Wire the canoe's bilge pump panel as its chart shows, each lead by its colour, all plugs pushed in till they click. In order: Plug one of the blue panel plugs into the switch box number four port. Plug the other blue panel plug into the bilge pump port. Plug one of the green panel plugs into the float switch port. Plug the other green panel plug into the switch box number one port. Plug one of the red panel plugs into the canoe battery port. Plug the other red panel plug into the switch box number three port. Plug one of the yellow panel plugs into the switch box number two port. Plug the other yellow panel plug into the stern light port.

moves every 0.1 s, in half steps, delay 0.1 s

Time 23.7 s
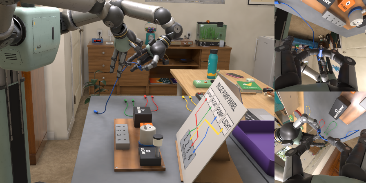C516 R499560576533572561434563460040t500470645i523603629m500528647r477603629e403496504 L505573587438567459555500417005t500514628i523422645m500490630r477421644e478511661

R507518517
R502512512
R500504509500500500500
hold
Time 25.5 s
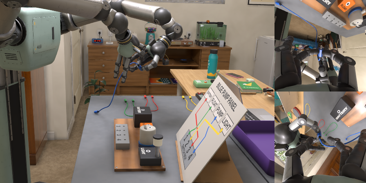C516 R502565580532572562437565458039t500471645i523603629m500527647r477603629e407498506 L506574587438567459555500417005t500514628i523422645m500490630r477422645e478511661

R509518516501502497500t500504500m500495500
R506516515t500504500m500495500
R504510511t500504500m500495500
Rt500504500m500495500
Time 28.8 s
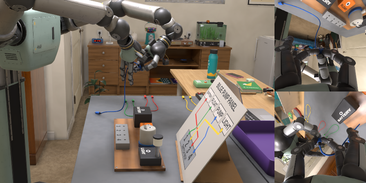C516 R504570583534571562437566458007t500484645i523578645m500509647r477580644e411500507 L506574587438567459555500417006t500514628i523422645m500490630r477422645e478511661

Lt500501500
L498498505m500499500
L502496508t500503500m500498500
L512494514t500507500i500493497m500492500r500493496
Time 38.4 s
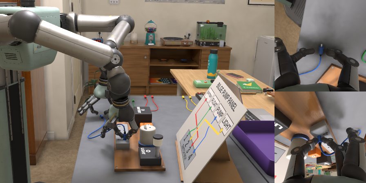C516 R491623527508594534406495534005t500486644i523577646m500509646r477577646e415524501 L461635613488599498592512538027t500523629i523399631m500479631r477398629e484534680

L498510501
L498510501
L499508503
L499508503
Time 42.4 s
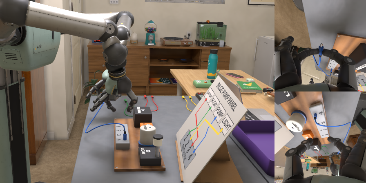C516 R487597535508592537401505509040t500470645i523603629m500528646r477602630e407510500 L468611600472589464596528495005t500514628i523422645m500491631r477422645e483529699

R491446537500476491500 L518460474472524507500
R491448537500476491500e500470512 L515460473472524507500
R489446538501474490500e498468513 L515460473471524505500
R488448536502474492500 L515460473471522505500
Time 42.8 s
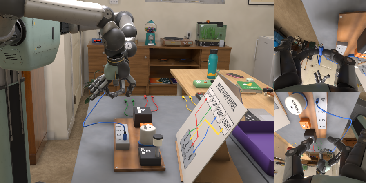C516 R486587542508592538401512493040t500470645i523603629m500528646r477602630e406505501 L471604594461580454592530475005t500513628i523422645m500491631r477422645e483530701

R488446536502476492500 L517458472472522507500
R489446538501476490500 L517458472472524507500
R491448537501476490500 L517460472471524505500
R490448535501476490500 L516460471469522506500
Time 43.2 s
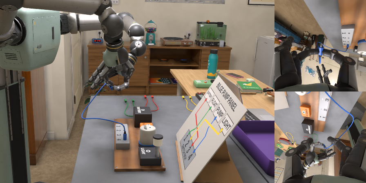C516 R484575550508591541405519475040t500470645i523603629m500528646r477602630e404499503 L474595588449567446584526453005t500513628i523422645m500491631r477422645e483531699

R488450536501476490500 L514460472470522508500
R491452537502476492500 L514460472472524507500
R492460534501478493500 L516460471471524505500
R493470532501482493500 L516460471471522505500
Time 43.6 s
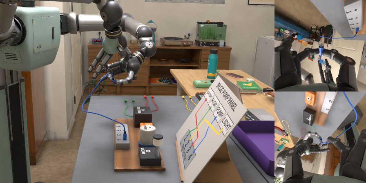C516 R483565558507590543413526459040t500470645i523603629m500528646r477602630e403494505 L478586581436552443573518434005t500513628i523422645m500491631r477422645e484532692

R493478532502484495500 L516460471471522505500
R494490526502488495500 L513464474475520505500
R496502521501494497500 L509470479480516505500
R497508515502496499500 L506478485484512504500
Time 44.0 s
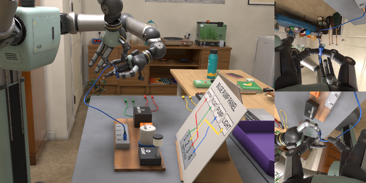C516 R482560564506590544420530449040t500470645i523603629m500528646r477602630e404492507 L481577574425537445560505420005t500513628i523422645m500491631r477422645e484531680

R499508514 L502486492489508501500
R498508513499498498500 L501492497494504501500
R499508510 L498496501
R497504506500500500500
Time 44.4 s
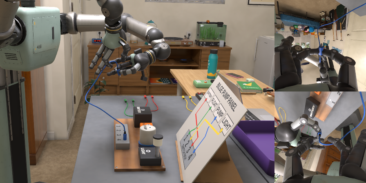C516 R482563567505589544421531447040t500470645i523603629m500528646r477602630e405493507 L483574572421531448555499416005t500513628i523422645m500491631r477422645e484531674

R497502504
hold
R498498501
R498500501t500501500m500498500
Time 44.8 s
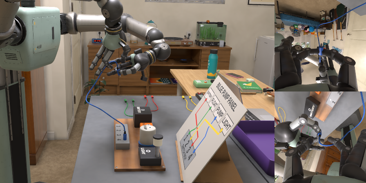C516 R482563567505589545421531447040t500470645i523603629m500528646r477602630e405494507 L482574572421531448555499416005t500513628i523422645m500491631r477422645e484532674

R500508504t500505500m500495500
R501518506497500499500e510500506
R503526510t500505500m500495500
R502528512499502498500t500505500m500495500
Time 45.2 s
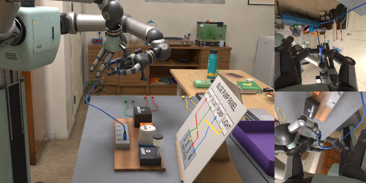C516 R482566568505590544421531447032t500474645i523603629m500524646r477602630e406494507 L482574572421531448555500416005t500513628i523422645m500491631r477422645e484532674

R501524511t500505500m500495500
R500518509t500504500m500495500
R498508508t500504500m500495500
Rt500504500m500495500
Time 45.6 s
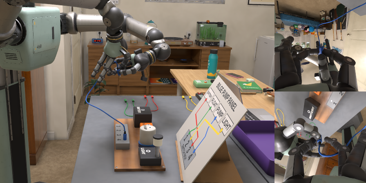C516 R483571570506590544421531447021t500479645i523603629m500518646r477602630e408496507 L482574572421531448555500416005t500513628i523422645m500491631r477422645e484532674

Rt500504500m500495500
Rt500505500m500495500
Rt500505500m500495500
R498500501t500505500m500495500
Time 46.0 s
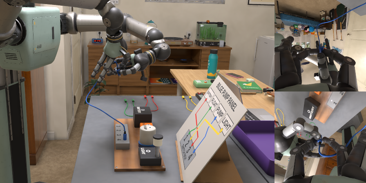C516 R483571570506590544421531447013t500482645i523603629m500513647r477602630e408496507 L482574572421531448555500416005t500514628i523422645m500491631r477422645e484532674

Rt500506500m500500499
Rt500507499m500500499 Lt500483489m500528475
Rt500507499
R497500502498500501500t500508499
Rt500505499m500499500
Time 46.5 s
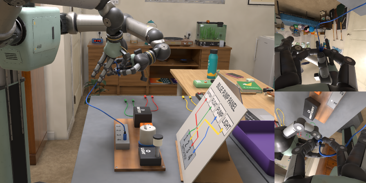C516 R483571570506590544421531447011t500485646i523603629m500514647r477602630e408496507 L482574572420531448555500416005t500514629i523422645m500491631r477422645e484532674

Rt500514494i500497502m500482492r500499501
R497500499500500500500t500525486i500494505m500465479r500496503
Rt500533479i500494505m500455467r500493506
Ri500494505m500457468r500494505
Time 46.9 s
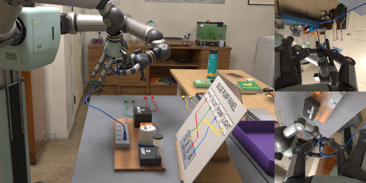C516 R483571570506590543421531447007t500487646i523600631m500512646r477601631e408496507 L482574572420531448555500416005t500514629i523422645m500491631r477422645e484532674

Ri500494505r500494505
Ri500493505r500493505 Lt500486492m500523482
Ri500493504 Lt500495498m500509495
Ri500493504r500496503 Lt500501500m500500501
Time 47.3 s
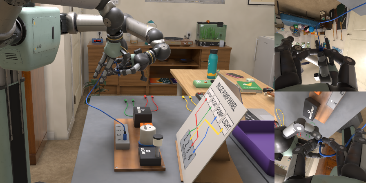C516 R483571570506590543421531447006t500488645i523591638m500511646r477592638e408496507 L482574571420531448555499416005t500514629i523422645m500491631r477422645e484532674

Ri500493504r500496502 Lm500499500
Ri500493504 Lt500501499
Ri500493504 L500500504m500499499
Rr500496502 L504502507t500502499i500498499m500497499r500498499
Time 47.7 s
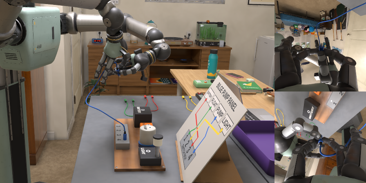C516 R483571570506590543421531447006t500488645i523584642m500512646r477587641e408496507 L482574572421531448555500416009t500516630i523422645m500489632r477422645e484532674

Ri500497501r500494503 L511504512t500506499i500491496m500492499r500491495
L520508519t500509500i500487493m500488499r500486492
R503502496500504500500i500499500r500495502 L528514530502498499500t500508499i500483490m500492500r500486492
R509506491499510503500 L534520540505496497500t500503500i500485490m500496500r500487491
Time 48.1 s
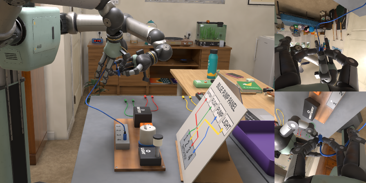C516 R483571569506590543421531447006t500488645i523579645m500512646r477582643e408496507 L485576574421531448555500416021t500521629i523415641m500482631r477414641e484531674

R518514479498516505500 L531524556510494494500t500499500i500490492r500489492
R528520468499522507500 L525528569516492491500i500494495r500492494
R535524460499530510500 L515532579521488488500
R540528452500536512500 L507534586527484487500
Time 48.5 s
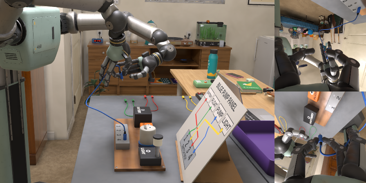C516 R488575563508590542413527459006t500488645i523578645m500512646r477579645e411499507 L493582587425540446560504420027t500524629i523399631m500479631r477398630e484527685

R539530451500536512500 L502534589529484486500i500499499r500499499
R540532448498536513500 L500536590531484485500m500501500
R542532449497536511500 L500536590531484485500
R542532449499536510500 L502536589531484485500r500498498
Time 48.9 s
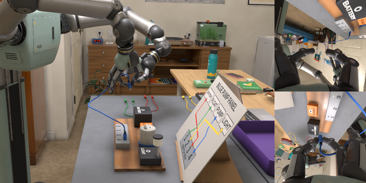C516 R496581553510591540404518481006t500488645i523578645m500512646r477579645e414502508 L494590604436556448569512429027t500523629i523398629m500479631r477399631e482522697

R541530450499536510500 L501536587531484485500
R541530450498536513500 L500536585531484485500
R541532450498536513500 L499536588531484485500
R540534452499534510500 L502538589531484485500
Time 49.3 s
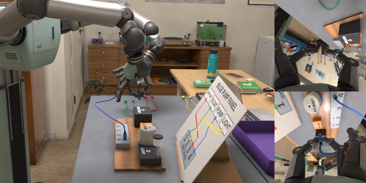C516 R505589542511593536401509508006t500488644i523578645m500512646r477579645e421507511 L495598623449573455579519442026t500523629i523398629m500479631r477399631e478516710

R534536458498530508500 L502538589531482485500
R526538465498526508500 L501536587531482485500e484500537
R519538476498518505500 L500536585531484485500e486508533
R511534487499510503500 L500538585531484485500e489514529
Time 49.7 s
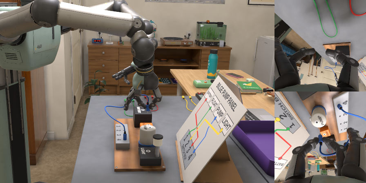C516 R514598531512594532405501532006t500488644i523578645m500512646r477579645e430515518 L496608645465588468589520460026t500523629i523398629m500479631r477399631e473515722

R503526494500504500500 L500538585531484485500e490514526
R496518497 L501538587531484485500
R496508500 L500538582531484485500
L500540578529484486500
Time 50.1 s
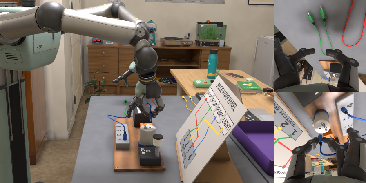C516 R515603530512594532406500534006t500488644i523578645m500512646r477579645e431518518 L497617664479597486595517475026t500523629i523398629m500479631r477399631e470517729

L500542564524486489500
L500544548517490490500e503530505
L499542531512494493500e508532498
L498538517507496496500
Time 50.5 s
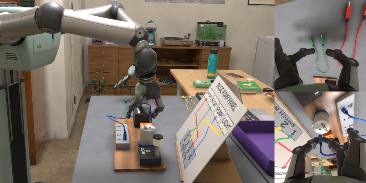C516 R515604530512594532406501534006t500488644i523578645m500512646r477579645e431518518 L498627677487599499598513486026t500523629i523398629m500479631r477399631e469522731

L498526505
L497518499
L497508499
hold
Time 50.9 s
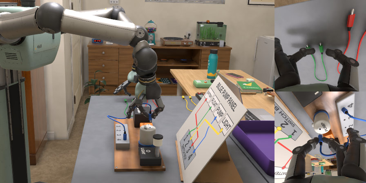C516 R515604530512594532406501534006t500488644i523578645m500512646r477579645e431518518 L498632678488599501599512488026t500523629i523398629m500479631r477399631e470524731

hold
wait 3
R496498497 L498496497
hold
hold
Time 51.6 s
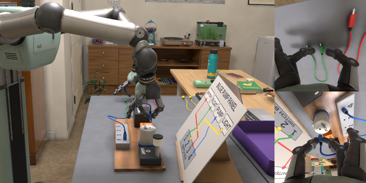C516 R515603530512594532406501534006t500488644i523578645m500512646r477579645e431518518 L498632678488599501599512488026t500523629i523398629m500479631r477399631e470524731

hold
R496502500
R497506499501500502500
R497508499502500503500
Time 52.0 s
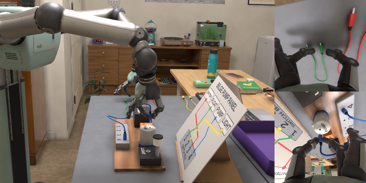C516 R515604530512594532406500534006t500488644i523578645m500512646r477579645e431518517 L498632678488599501599512488026t500523629i523398629m500479631r477399631e470524731

R497510499502500503500
R497510499502500503500
R497510499502500503500
R498510501502500503500
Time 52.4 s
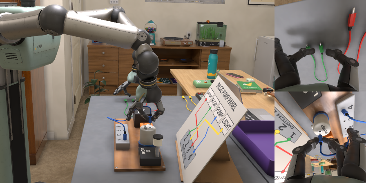C516 R515607530509594534406497534006t500488644i523578645m500512646r477579645e434520520 L498632678488599501599512488026t500523629i523398629m500479631r477399631e470524731

R497510499
R496510500
R496510500
R496510500
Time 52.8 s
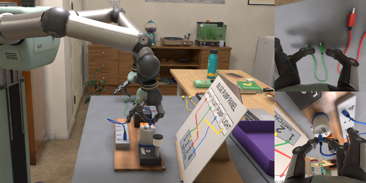C516 R515609530508594534406496534006t500488644i523578645m500512646r477579645e434522521 L498632678488599501599512488026t500523629i523398629m500479631r477399631e470524731

R497510499
R497512499
R496516500 L499500498
R496518500
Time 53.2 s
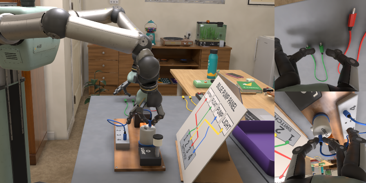C516 R515610530509594534406496534005t500489644i523578645m500512646r477579645e435523521 L498632678488599501599512488026t500523629i523398629m500479631r477399631e470524730

R495518498
R495520498
R495522498
R497522499
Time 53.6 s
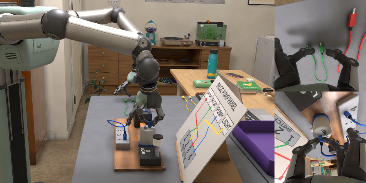C516 R515612530509594534406496534005t500490644i523578645m500513646r477579645e435523521 L498632678488599501599512488026t500523629i523398629m500479631r477399631e470524730

R495522498
R495524498
R497500499500500500500
hold
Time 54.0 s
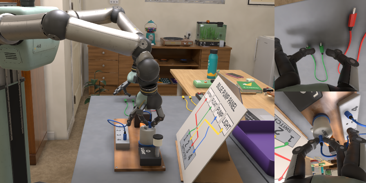C516 R515612530509594534406496534005t500490644i523578645m500513646r477579645e435524522 L498632678488599501599512488026t500523629i523398629m500479631r477399631e470524730

R497502499
hold
hold
hold
